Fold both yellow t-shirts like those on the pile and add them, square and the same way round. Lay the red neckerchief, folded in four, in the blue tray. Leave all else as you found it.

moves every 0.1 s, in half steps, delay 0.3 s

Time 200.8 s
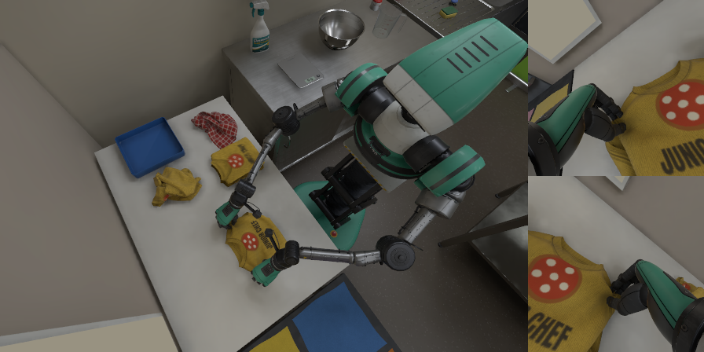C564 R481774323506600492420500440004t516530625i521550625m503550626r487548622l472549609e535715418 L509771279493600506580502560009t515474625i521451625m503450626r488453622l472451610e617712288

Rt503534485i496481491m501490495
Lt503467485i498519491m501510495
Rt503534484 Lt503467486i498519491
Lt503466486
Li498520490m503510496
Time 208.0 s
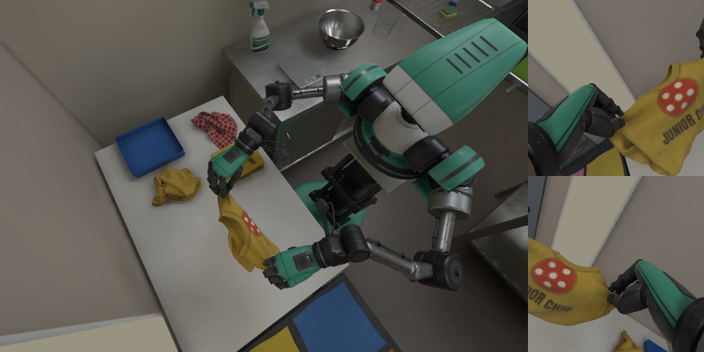C564 R481680321479590462431459440001t517534624i522551626m505550626r487547622l472549609e525691426 L513677273456590496583542537001t517466624i521449626m503451626r488453622l472451610e629686272

R500570500504500496500e504522514 L500570498502498494500
R500570500504500496500e506524514 L500570500502500494500
R502574500504500496500e506528512 L502574502502500496500
R502574502502500496500 L502574500502500496500
R502572502502500496500m500489495 L504574502502500496500
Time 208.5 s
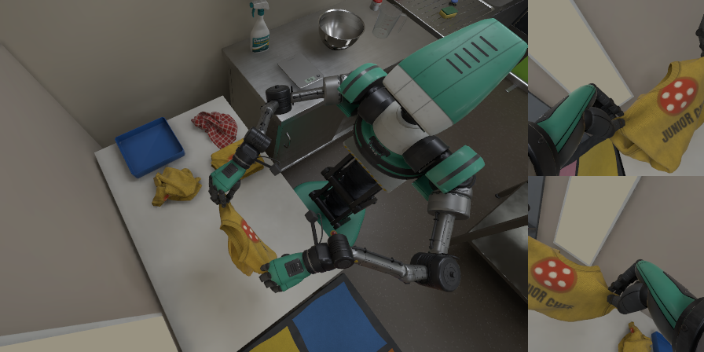C564 R480699320483593466429465439001t517534624i522550626m505550626r487547622l472549609e526697429 L512696273461592498585537538001t517466624i521449626m503451626r488453622l472451610e632691272

R504570502504500496500 L504568502502500496500
R504566504 L504564504502500496500
R508558506502498498500t503535484 L508558504502500496500
R512550508502498498500 L512552508502502498500
R525544515502498498500 L525544515
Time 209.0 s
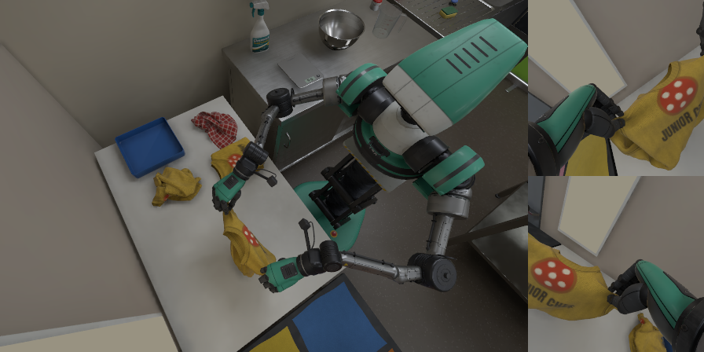C564 R481716321486594469428469438000t517534624i522550626m502549626r487547622l472549609e528703431 L512713273464593499586533538001t517466624i521449626m503451626r488453622l472451610e634697272

R539542525500496500500m503490495 L539540525500504500500
R553538534500496500500 L553538534500506500500e552506488
R561536538500496500500 L561536538e556506490
R559534538500496500500 L559536538500504500500t502466485
R555538536500494498500 L555538536500504500500
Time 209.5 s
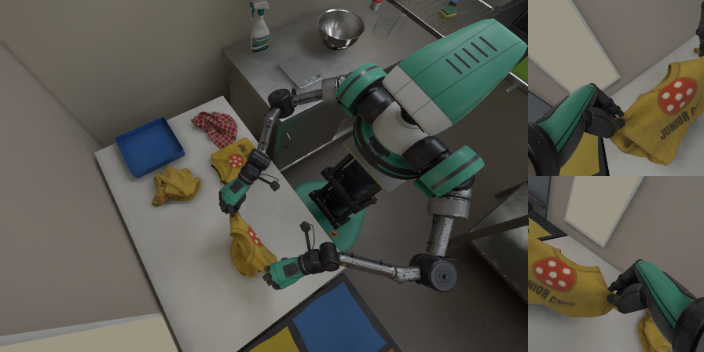C564 R488731325488594469429470436000t517535624i523551626m503549626r487547622l472549609e531710440 L519728277466594501588531537001t517466624i521449626m503451626r488453622l472451610e642703272

R551540534500494498500e516506550 L551538532500504500500
R549540532500496500500e515504546 L549540530500504500500
R549540530498496502500 L549540530t502466484
R549542530 L549540530500502502500
R549542530500496500500 L547540530498502502500
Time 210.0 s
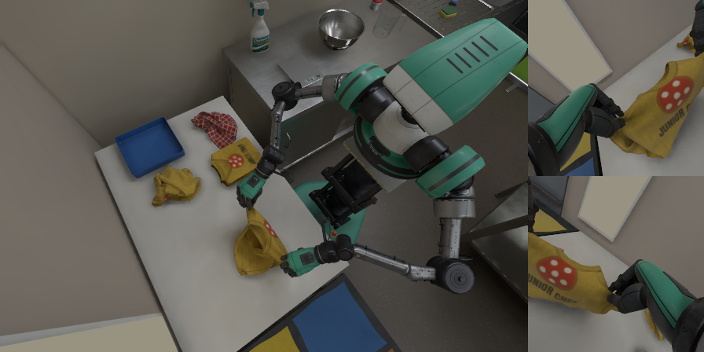C564 R502740335489594468432469434000t517535624i523551626m503549626r487547622l472549609e536713453 L533738286465594502588532534001t517466625i522449626m503451626r488453622l472451610e656706271

R547540530500496500500 L547542530498502502500
R547542530498496500500 L547542530500504502500
R547542530498496502500 L547542530
R547542530498496502500 L547542530500502502500
R547542530 L547544530498502502500
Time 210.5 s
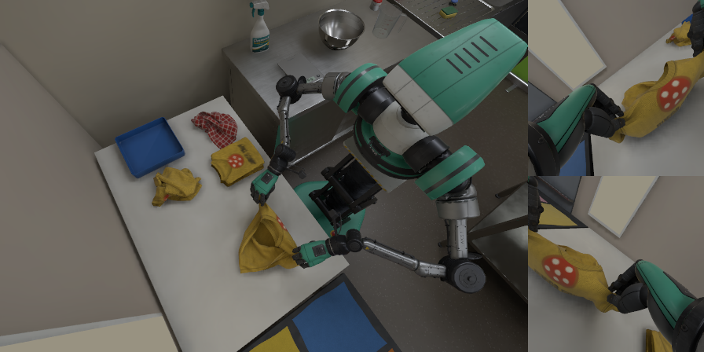C564 R515751343488594467434468432000t517535624i523551626m503549626r487547622l472549609e542715464 L546749295463593502588534532001t517466625i522449626m503451626r488453622l472451610e667708273

R545544531498496502500 L545544529498504502500
R545544531 L545544529500504502500e530500507
R541540527498496500500 L541540527500504502500e526500507
R535536523 L535536523e522502507
R527526517498498500500 L527526517498502502500
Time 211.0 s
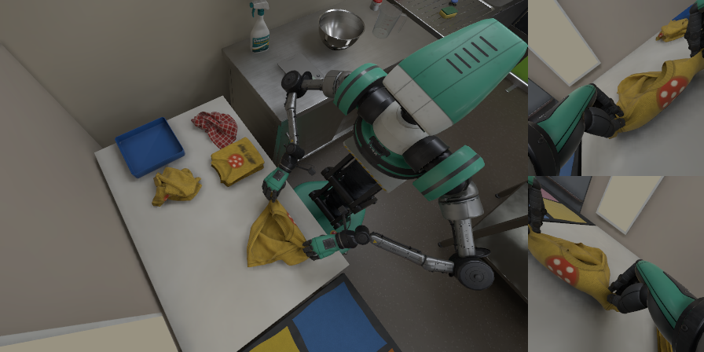C564 R525762351487593465437465431000t517535624i523551626m503549626r487547622l472549609e547716471 L556760302462592502588536529001t517466625i522449626m503451626r488453622l472451610e675710275

R518518513 L518518513
R510510508 L510510506
hold
hold
hold
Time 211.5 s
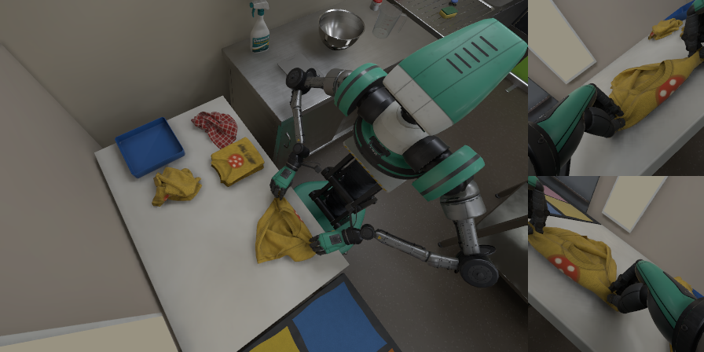C564 R534770356488592463438464430000t517535624i523551626m503549626r487547622l472549609e553717476 L565768307460592502588538527001t517466625i522449626m503451626r488453622l472451610e680710277

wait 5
R500498500500500502500
Lt502468486i497520490m502510494r500499500l500499500
Lt500482493i499506497m501499497r499493500l498492501
L500500500t498504499i500486501m500484500r499481502l498480501
Lt497517500i500477500m500476499r499472501l500475500
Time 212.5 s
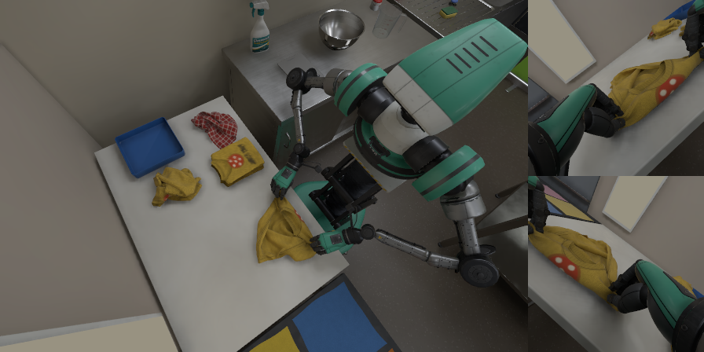C564 R534770357487592463438463430000t517535624i523551626m503549626r487547622l472549609e553717476 L565768307460592502588538527001t517466625i522449626m503451626r488453622l472451610e680710277

L500498500t497519500i499481499m501479499r501480500l502482499
Lt499514500i499487498r501491498
Lt500504500i499496499m500497500r500498499l501497499
R500500500 Li500499500r500499499
hold
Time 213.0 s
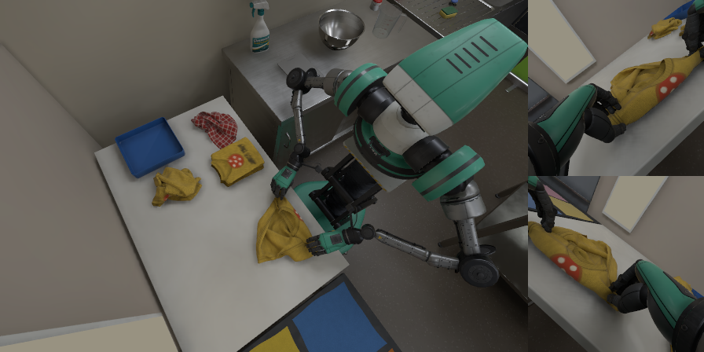C564 R534770356487592463438463430000t517535624i523551626m503549626r487547622l472549609e553717476 L565768307460592502588538527039t515480624i521427626m504426625r487426623l472425610e680710277

Lt500499500l500499500
L500498500
L500496500
L500494500
L500494500
L500494500
L500494500
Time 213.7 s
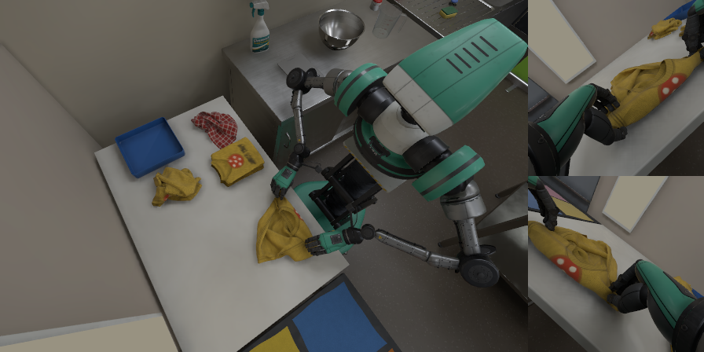C564 R534770356487592463438463430000t517535624i523551626m503549626r487547622l472549609e553717476 L565768307460592502588538527042t515482624i521425625m504425625r488424621l472422609e680710277

hold
hold
L506488502
L512476504
L514466504
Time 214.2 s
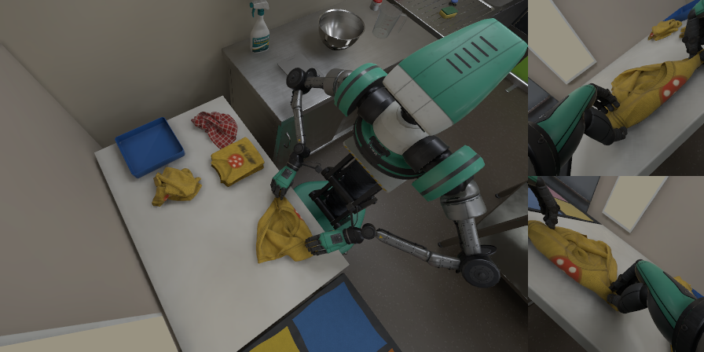C564 R534770356487592463438463430000t517535624i523551626m503549626r487547622l472549609e553717476 L565767307460592502588538527042t515482624i521425625m504425625r488424621l472422609e680709276

L512462502500500498500
L502460500502504490500
L492464496501508480500
L482466493501512474500
L478470491503512472500
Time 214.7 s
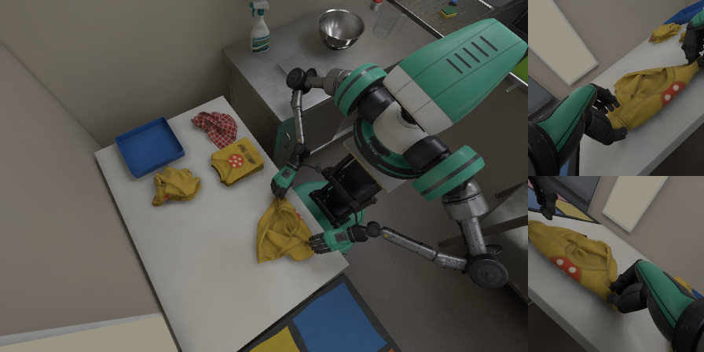C564 R534770356487592463438463430000t517535624i523551626m503549626r487547622l472549609e553717476 L568760308460592502589538527042t515482624i521425625m504425625r488424621l472422609e683705275

L474474489503510476500
L472480489501510480500
L476486489501508484500
L482490491502504488500
L490494494
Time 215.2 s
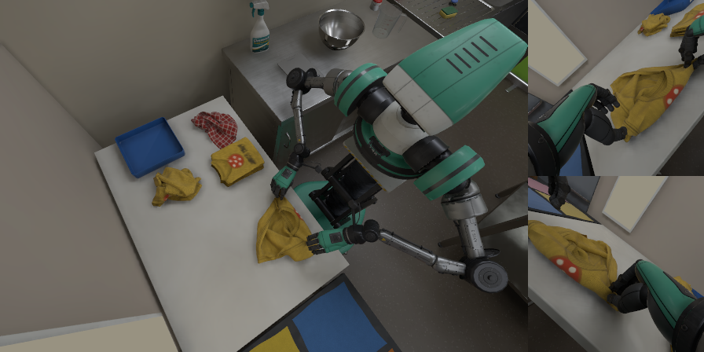C564 R534770356487592463438463430000t517535624i523551626m503549626r487547622l472549609e553717476 L563752306483598506597516519042t515482624i521425625m504425625r488424621l472422609e672702271

hold
hold
hold
R496490496
R490478492
R486464488
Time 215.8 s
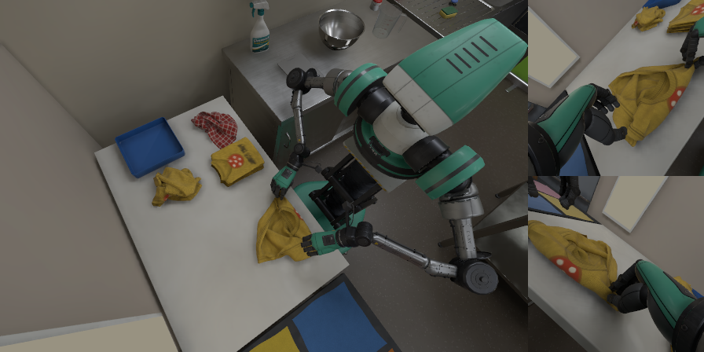C564 R534770356487592463438463430000t517535624i523551626m503549626r487547622l472549609e553717476 L560750304490599507598509516042t515482624i521425625m504425625r488424621l472422609e668703271

R482456487
R481450483e476482489
R483448483
R483448485
R483450485
